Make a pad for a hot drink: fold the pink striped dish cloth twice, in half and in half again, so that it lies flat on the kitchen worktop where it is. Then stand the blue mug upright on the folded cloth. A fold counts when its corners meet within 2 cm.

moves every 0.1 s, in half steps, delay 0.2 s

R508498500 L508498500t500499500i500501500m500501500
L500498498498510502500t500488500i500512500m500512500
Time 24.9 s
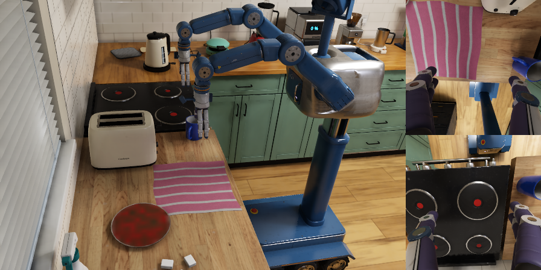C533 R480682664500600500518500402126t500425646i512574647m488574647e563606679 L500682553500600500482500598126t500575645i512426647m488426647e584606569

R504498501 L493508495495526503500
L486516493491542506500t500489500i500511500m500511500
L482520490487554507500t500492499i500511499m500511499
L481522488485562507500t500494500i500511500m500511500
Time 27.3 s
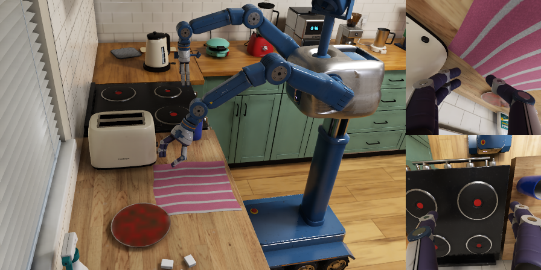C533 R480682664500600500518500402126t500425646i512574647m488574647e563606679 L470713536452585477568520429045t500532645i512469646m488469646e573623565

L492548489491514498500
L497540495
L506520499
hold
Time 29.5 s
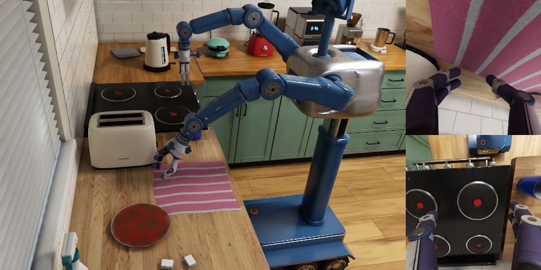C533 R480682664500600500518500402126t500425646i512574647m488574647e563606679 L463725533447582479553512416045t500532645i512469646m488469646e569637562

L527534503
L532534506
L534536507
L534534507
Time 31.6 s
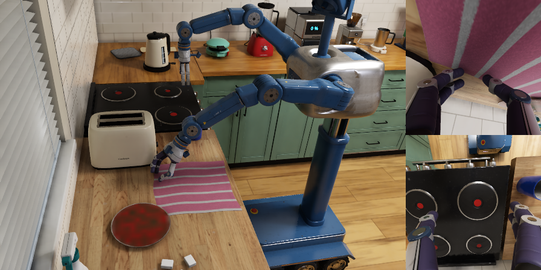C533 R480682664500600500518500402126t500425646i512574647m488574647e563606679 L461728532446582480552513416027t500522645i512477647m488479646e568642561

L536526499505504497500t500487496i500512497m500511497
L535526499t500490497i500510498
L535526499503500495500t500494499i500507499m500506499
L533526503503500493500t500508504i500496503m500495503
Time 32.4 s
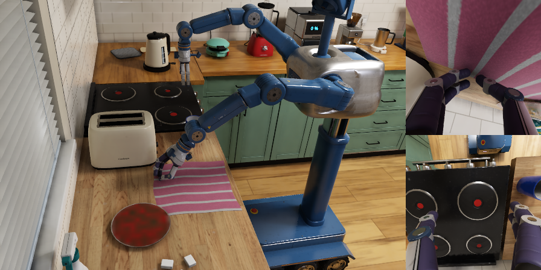C533 R480682664500600500518500402126t500425646i512574647m488574647e563606679 L462728529444581484549517415012t500515644i512487645m488485646e569641558

L528522508t500520500i500476501m500484500
L527516511500498490500t500522500i500474500
L526516515495496487500t500522500i500487499
L526520519493494485500t500512500i500500499
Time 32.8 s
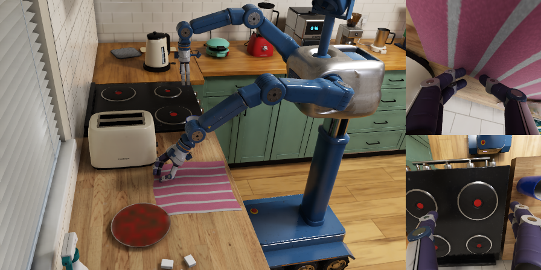C533 R480682664500600500518500402126t500425646i512574647m488574647e563606679 L462728529444581484549517414028t500521645i512475647m488478647e569640558

L529524521493492485500t500499500i500506500
L531528520493492485500t500494500
L533530514495494487500t500493500i500503500
L538534508
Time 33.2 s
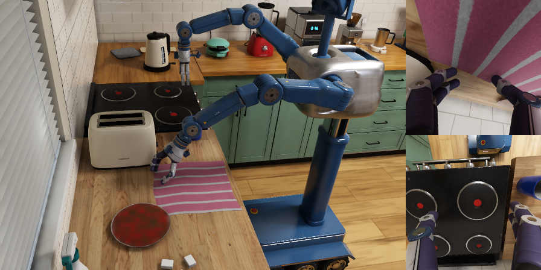C533 R480682664500600500518500402126t500425646i512574647m488574647e563606679 L461727531448583478553511416059t500541645i512464647m488467647e568643561

L542536506
L544538507
L544536507
L544538507
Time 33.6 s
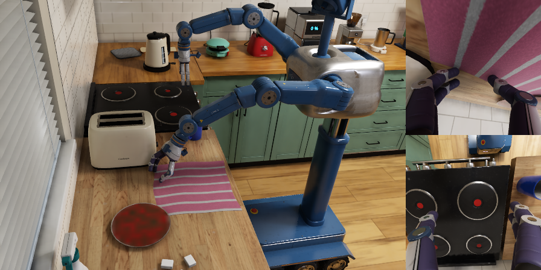C533 R480682664500600500518500402126t500425646i512574647m488574647e563606679 L460728532451583475555508417051t500535645i512467647m488467647e567647563

L544538507
hold
hold
L548542504500502492500t500489500i500512500m500512500
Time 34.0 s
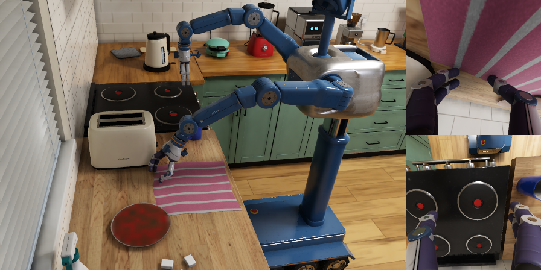C533 R480682664500600500518500402126t500425646i512574647m488574647e563606679 L459728532450583475555508417050t500535645i512467646m488467647e566647563

L549542502503502493500
L551542500503502493500t500488500m500512500
L551542498503502493500t500496500i500511500m500506500
L548540496502502491500t500496500i500506500m500505500
L546540497504502491500t500496501i500506500
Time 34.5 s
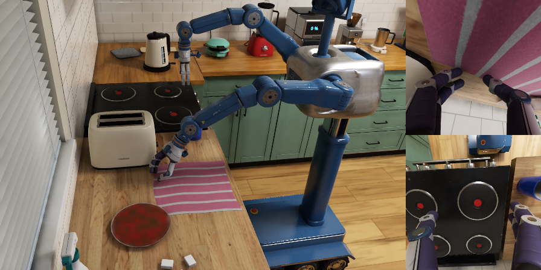C533 R480682664500600500518500402126t500425646i512574647m488574647e563606679 L460728531447582477553511416031t500523645i512473647m488478647e567644561

L547540499t500497500i500507499
L545538499505502493500t500498500
L544536497505502493500
L542536497505504493500t500499500i500503499m500501500
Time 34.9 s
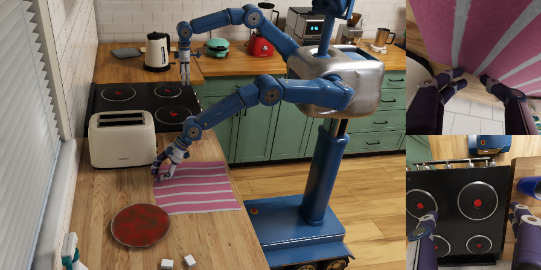C533 R480682664500600500518500402126t500425646i512574647m488574647e563606679 L461728530445581479552513415025t500520646i512474648m488482647e568643560

L539534500t500495499i500505499m500504499
Lt500492498i500508498m500507498
Lt500492497
Lt500495499
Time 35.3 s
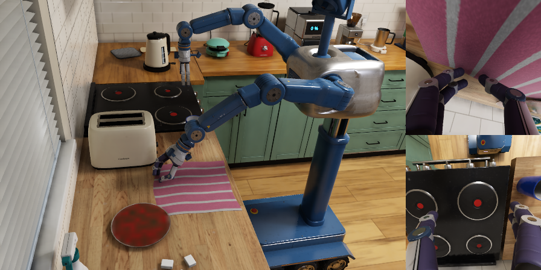C533 R480682664500600500518500402126t500425646i512574647m488574647e563606679 L462728529444581482550516415020t500517645i512475647m488484646e569641558

Lt500507502i500506500m500495501
L535530503t500515503i500499500m500487502
L537518503498498490500t500526502i500486500m500476502
L540508504493496487500t500532501i500471499m500469501
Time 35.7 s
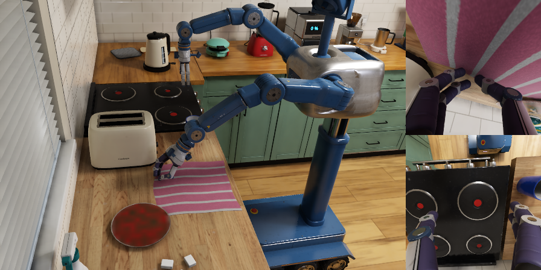C533 R480682664500600500518500402126t500425646i512574647m488574647e563606679 L462728529444581482550516415011t500512644i512478647m488488645e569641558

L542502506489494484500t500544499i500461499m500462500
L542502506487494484500t500543497i500460499m500460499
L538506505489494488500t500529499i500471499m500469499
L533510503494496491500t500513500i500485499
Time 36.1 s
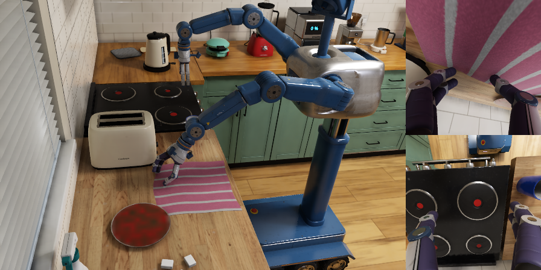C533 R480682664500600500518500402126t500425646i512574647m488574647e563606679 L465726529449583476552508415087t500553646i512448647m488451648e569637560

L527514501t500503501
L523518501t500502500
L521520502499498496500t500501500
L521520504
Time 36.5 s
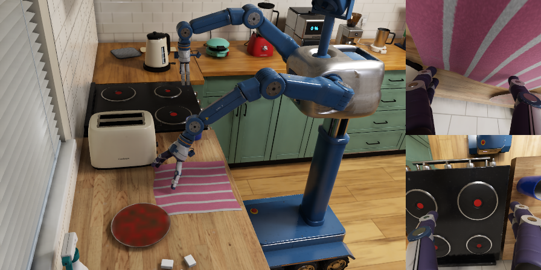C533 R480682664500600500518500402126t500425646i512574647m488574647e563606679 L467726529452583472554503416126t500574646i512426646m488426647e569636561

L523520503
L523522503
L523522501
L523522503
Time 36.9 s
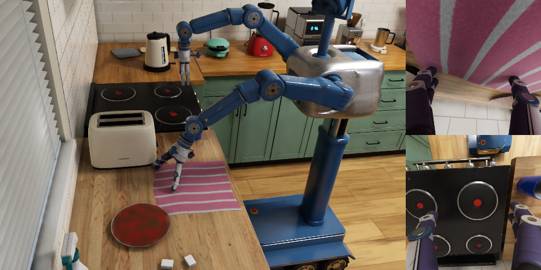C533 R480682664500600500518500402126t500425646i512574647m488574647e563606679 L467728529453583472555503416126t500575646i512426646m488426647e568638562

L525522503
Li500501501
hold
hold
L528520498496498493500t500494500i500506501m500505500
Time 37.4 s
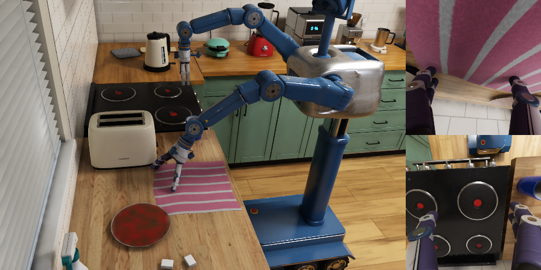C533 R480682664500600500518500402126t500425646i512574647m488574647e563606679 L467729529452583472555504416126t500576645i512425646m488426647e568639561

L531518494
L531516492
L533516489t500497500i500508501m500503500
L532516487t500499501i500504502m500501501
L530514488t500494502i500508503m500505501
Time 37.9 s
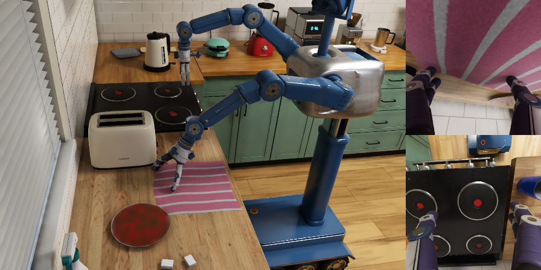C533 R480682664500600500518500402126t500425646i512574647m488574647e563606679 L467728527452583471555502417124t500570646i512426646m488431647e569638561

L530514486t500488503i500513504m500509502
L529512484497498496500t500486503i500515504m500511502
L531512483i500514504
L529514484t500493501i500512503m500505501
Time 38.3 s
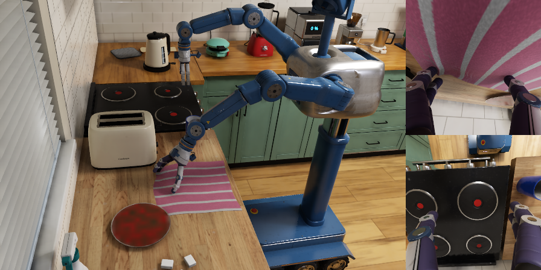C533 R480682664500600500518500402126t500425646i512574647m488574647e563606679 L469728524453583471555502417115t500564647i512428646m488436648e569637559

L526514488t500496500i500510502m500503500
Lt500499499i500509501
Lt500503498i500507500m500499499
Lt500515496i500498498m500489497
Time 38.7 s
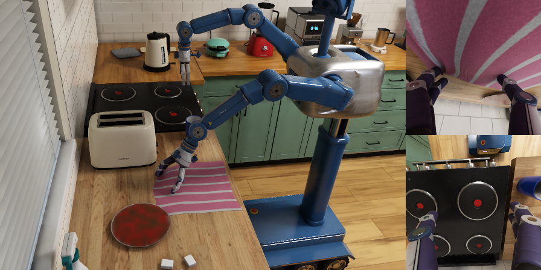C533 R480682664500600500518500402126t500425646i512574647m488574647e563606679 L470728521452583471556503417097t500553649i512435648m488444649e570636557

Lt500514497
Li500497499
Lt500505499i500497499
Lt500501500i500498500
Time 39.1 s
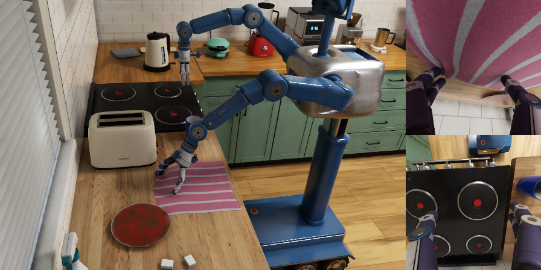C533 R480682664500600500518500402126t500425646i512574647m488574647e563606679 L471728521452583471556503417113t500565646i512434646m488436647e570636557

hold
L517512503497502496500t500487500i500511501m500510500
L517514503499508494500i500514501m500512500
L517514503499508494500m500512500
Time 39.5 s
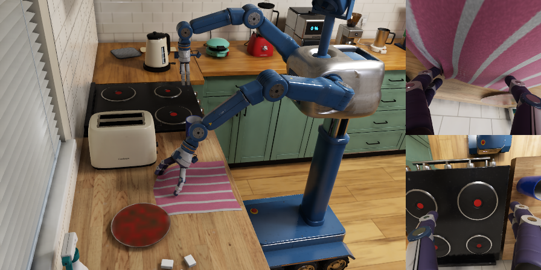C533 R480682664500600500518500402126t500425646i512574647m488574647e563606679 L471728521453583470556502417117t500567646i512433646m488434646e570636557

L519516502499506494500t500495500i500514501m500512500
L519516502499502494500t500496500i500514501m500512500
L521518504501500494500t500496500i500515501m500512500
L522518506t500495500i500514501m500512500
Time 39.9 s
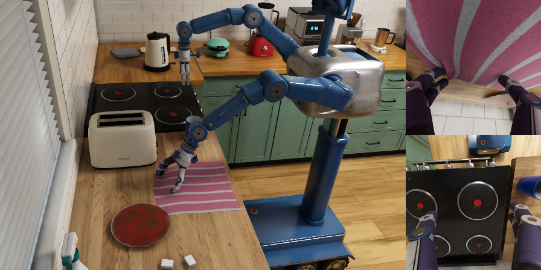C533 R480682664500600500518500402126t500425646i512574647m488574647e563606679 L470728521451583473552502414094t500555646i512439646m488447646e570637556

L522520506500500492500t500494500i500514501m500512500
Lt500493500i500514501m500512500
L524520505t500492500i500513501m500512500
Lt500492500i500512500m500512500
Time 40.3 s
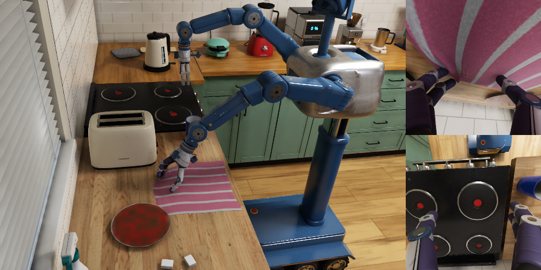C533 R480682664500600500518500402126t500425646i512574647m488574647e563606679 L469728522452584474552503414078t500550646i512448646m488461647e570637556

L526522507500500492500t500492500i500512500m500511500
L526524505t500489500i500512500m500505500
L526524505503500493500t500488500i500512500m500504500
L527526505503502493500t500488500i500512500
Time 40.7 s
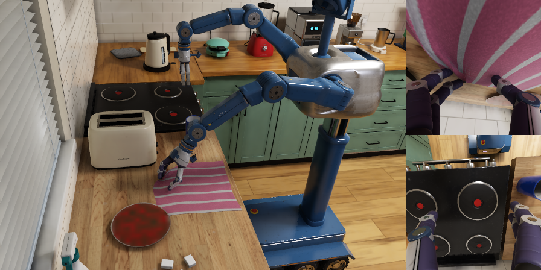C533 R480682664500600500518500402126t500425646i512574647m488574647e563606679 L469728522452584475551503414058t500541646i512457646m488475647e570638557

L528526507503502493500t500488500i500512500
L528528507503502493500t500494500i500512500
L526528509503502493500t500495500i500512500
L526530509505502493500i500513500
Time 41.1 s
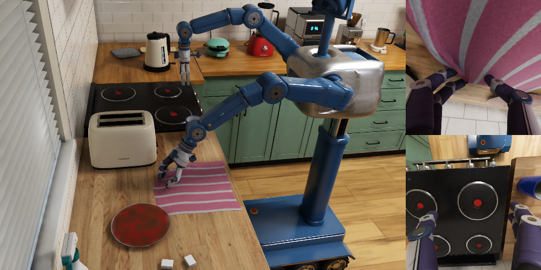C533 R480682664500600500518500402126t500425646i512574647m488574647e563606679 L468728523452584477550505414038t500527646i512464647m488478647e570638556

L527530511505502493500t500496499i500502499m500503499
L529532510505502493500t500491497i500504498m500507498
L529532512505502493500t500487495i500507497m500511497
L529532512504502491500t500489496i500506499
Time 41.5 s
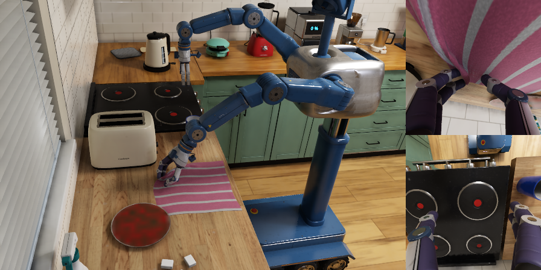C533 R480682664500600500518500402126t500425646i512574647m488574647e563606679 L467728524451585480549508413029t500522646i512473647m488479646e570639556

L529530514504502491500t500507502i500503502m500495502
L529530514505504493500i500504503
L529532514i500503502
L531534514505502493500i500501502
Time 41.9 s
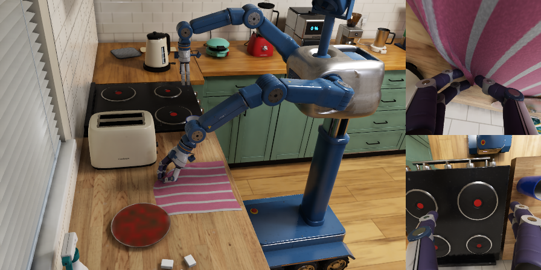C533 R480682664500600500518500402126t500425646i512574647m488574647e563606679 L466728525450585483548510413016t500515643i512478645m488485645e570640556

Li500500502
Lm500499500
Li500497502
Li500496502
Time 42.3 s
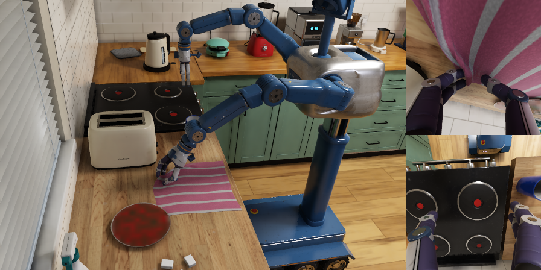C533 R480682664500600500518500402126t500425646i512574647m488574647e563606679 L466728526449585485546512412024t500522645i512482646m488480647e570640556

L533536510t500496500i500504501m500506500
L531536512i500505500
L529536514t500495500
L531536514502500489500t500496500i500505500m500506500
L531536514t500496500i500504500m500506499
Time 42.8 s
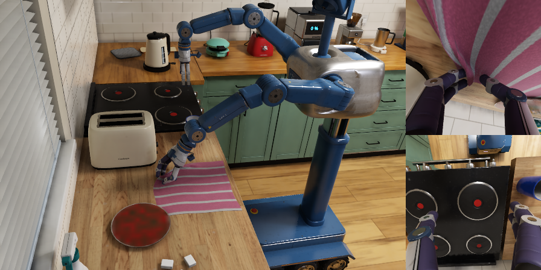C533 R480682664500600500518500402126t500425646i512574647m488574647e563606679 L465728527449585485546512412017t500519645i512485646m488484647e569641556

L531538514t500496500i500503501m500506500
L533538514t500496500i500503501m500506500
L534540516502500489500t500496500i500502501m500505500
Lt500496500i500502501m500506500
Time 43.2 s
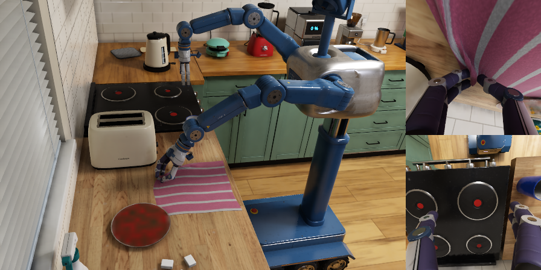C533 R480682664500600500518500402126t500425646i512574647m488574647e563606679 L464728528450585485546512412006t500514645i512492645m488490647e569642557

L537540513t500495500i500502501m500506499
L539540510i500502502m500505500
Lt500495500m500505500
L541538510t500494500i500502502
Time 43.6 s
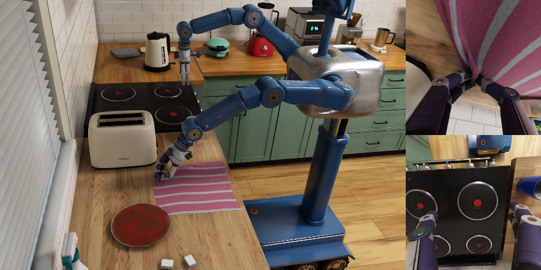C533 R480682664500600500518500402126t500425646i512574647m488574647e563606679 L463728529450585485546512412000t500510646i512496645m488496647e568643557

L543534510t500498499i500504500
L545528509t500493497i500503499m500506497
L544518507502500491500t500487494i500508496m500510495
L542506508501500494500t500482492i500511495m500513494
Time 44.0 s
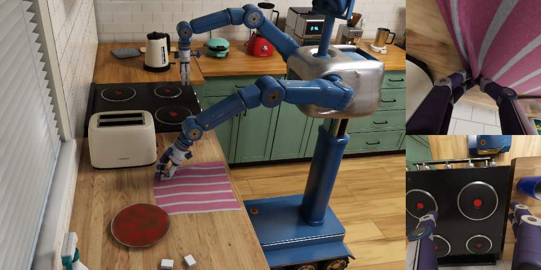C533 R480682664500600500518500402126t500425646i512574647m488574647e563606679 L463727528450585485546512412000t500511647i512496647m488497648e568643557

L542496508t500486494i500508496m500511495
L540496508t500491496i500505498m500508497
L534506505t500491496
L530518506
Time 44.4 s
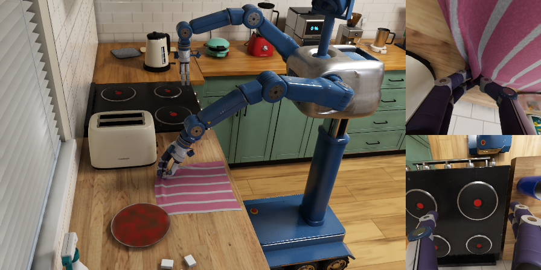C533 R480682664500600500518500402126t500425646i512574647m488574647e563606679 L466723528450585485546511412000t500510647i512497647m488497648e570636557

hold
hold
L528518507501500496500
hold
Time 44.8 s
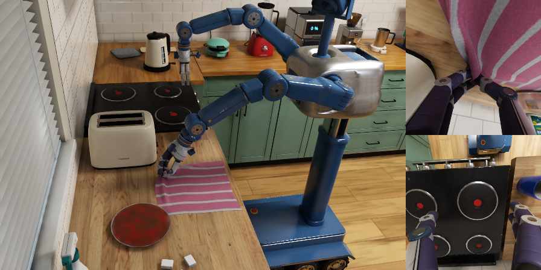C533 R480682664500600500518500402126t500425646i512574647m488574647e563606679 L466723528451586485546511412000t500510647i512497647m488497648e570636557

hold
hold
hold
L540498508509486494500
L555480509519472492500
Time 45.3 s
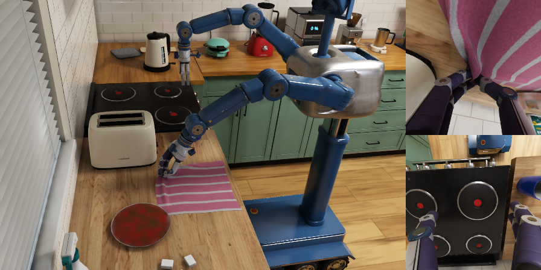C533 R480682664500600500518500402126t500425646i512574647m488574647e563606679 L466723528450585485546511412000t500510647i512497647m488497648e570635557

L570468512524460489500t500490496
L580472514528454486500
L587480515529450484500
L584490513529448484500t500488495i500507497m500509496
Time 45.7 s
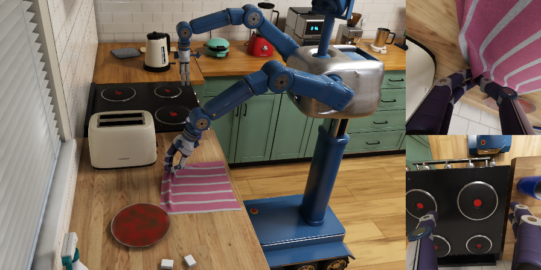C533 R480682664500600500518500402126t500425646i512574647m488574647e563606679 L474717530456589487564520426000t500510647i512497647m488497648e573627557

L580494512525446483500t500487494m500510495
L578494511523444483500t500486494i500509496m500511495
L578498513521444483500t500485493m500512494
L576502513519446484500t500484492i500510495m500513493
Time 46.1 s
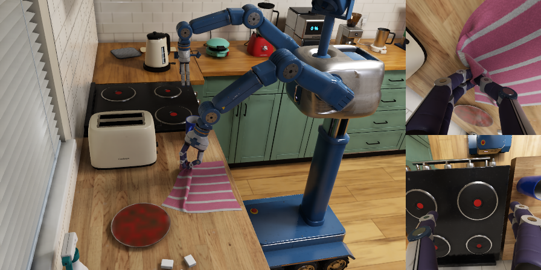C533 R480682664500600500518500402126t500425646i512574647m488574647e563606679 L493715533472596491590523464000t500509647i512497647m488497648e581614556

L574508511517446482500t500486494i500509496m500512495
L574516511515444483500t500487494i500508496m500511495
L576524511512442481500t500491497i500505498m500508497
L576530511510446482500t500491496
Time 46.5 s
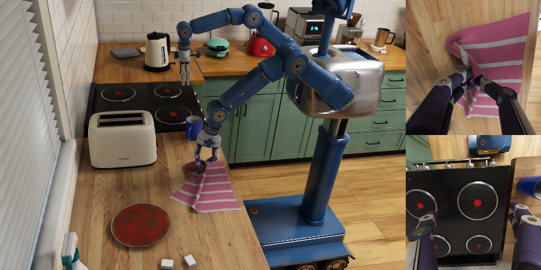C533 R480682664500600500518500402126t500425646i512574647m488574647e563606679 L506716536484599495599516499000t500509646i512497647m488497648e584610555

L563532509509454484500
L550530506505464487500
L531520502502478491500
hold
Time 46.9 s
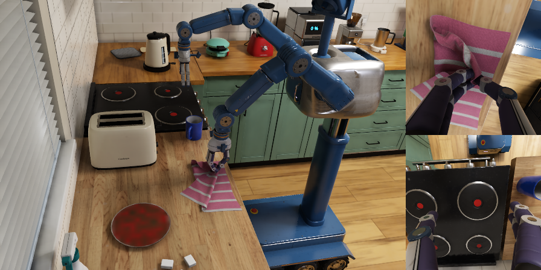C533 R480682664500600500518500402126t500425646i512574647m488574647e563606679 L520723539497600499593503536000t500509647i512497647m488497648e586609553

hold
hold
hold
hold
L506498499
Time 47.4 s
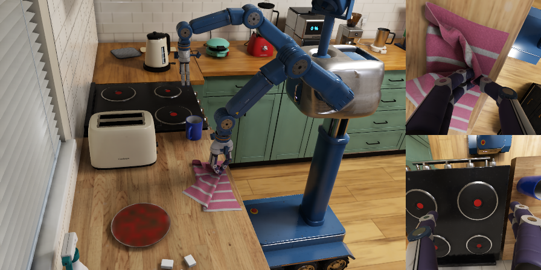C533 R480682664500600500518500402126t500425646i512574647m488574647e563606679 L522725539499600500591501541000t500509647i512497647m488497648e585610552

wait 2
Lt500492496i500504498m500507496
Lt500504500i500492501m500494500
Lt500526501i500469502m500475501
Lt500541500i500456501m500454500
Li500463500
Lt500524497i500474497m500470497
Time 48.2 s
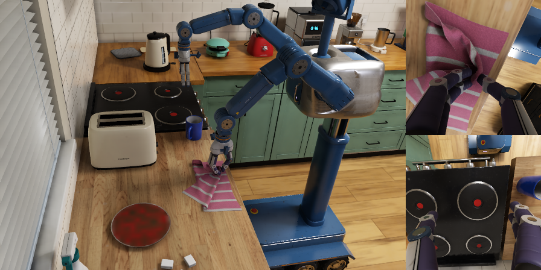C533 R480682664500600500518500402126t500425646i512574647m488574647e563606679 L522725539499600500591501541020t500521648i512482649m488486649e585610552

Lt500511498
Lt500505499
hold
Lm500499500
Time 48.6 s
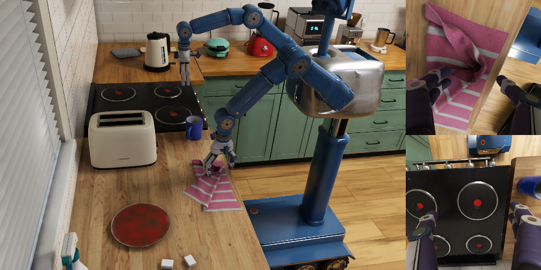C533 R480682664500600500518500402126t500425646i512574647m488574647e563606679 L522725539499600500591501541085t500552646i512450647m488450647e585610552

Li500499500
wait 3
L506496499500496500500
L506490499500484500500
L506480499500468500500
L504470499500448500500
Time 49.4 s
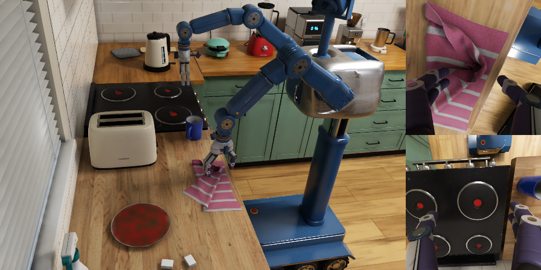C533 R480682664500600500518500402126t500425646i512574647m488574647e563606679 L522725539499600500591501542088t500553646i512448646m488448647e585610552

L504464497500430500500
L501464494500420500500
L498468490500416500500
L492472483500416498500
